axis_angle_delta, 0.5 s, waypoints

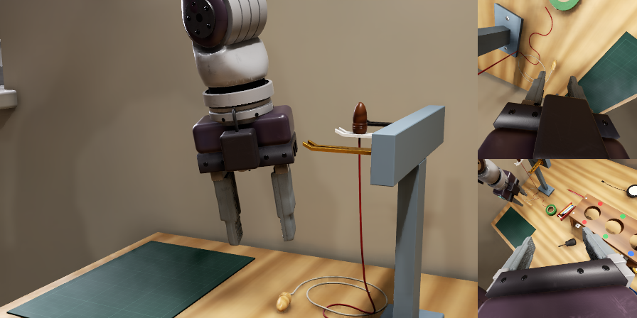R 293 -175 1072, 58 35 -73, 41 -91 -11, 94. L 476 120 895, 15 9 -98, -98 16 -14, 46. Base. Camera 474 -495 1085, -3 98 -19, 100 3 -1

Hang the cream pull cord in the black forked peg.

right position: 0.0 0.0 0.0
left position: 0.4 -0.2 -2.3; rotation: 0.54 0.14 -0.83 7.1
base: 0.0 0.0 0.0
